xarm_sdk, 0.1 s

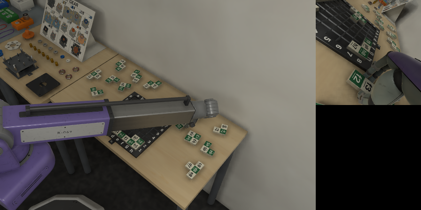R 649 -379 816, 1 3 -100, 29 96 3, 25, tips 16 27 122, 24 68 123, 6 67 123, -8 31 76, -17 31 67. Base. Camera -172 -684 1907, 59 32 -74, 50 -87 2
arm.set_servo_cartesian([649.4, -378.7, 816.3, 178.1, 0.2, 163.0])
arm.set_gripper_position(230)
arm.move_thumb(15.8, 27.2, 121.9)
arm.move_index(23.6, 67.8, 122.8)
arm.move_middle(6.4, 67.0, 122.9)
arm.move_ring(-8.4, 30.6, 75.6)
arm.move_little(-17.5, 31.5, 67.3)
base.move(0.0, 0.0, 0.0)

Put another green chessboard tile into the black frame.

arm.set_servo_cartesian([649.7, -378.6, 824.6, 178.1, 0.2, 163.0])
arm.set_gripper_position(92)
arm.move_thumb(17.0, 39.7, 118.4)
arm.move_index(23.0, 63.1, 122.1)
arm.move_middle(6.3, 59.0, 120.9)
arm.move_ring(-8.5, 29.6, 71.7)
arm.move_little(-16.0, 30.5, 63.4)
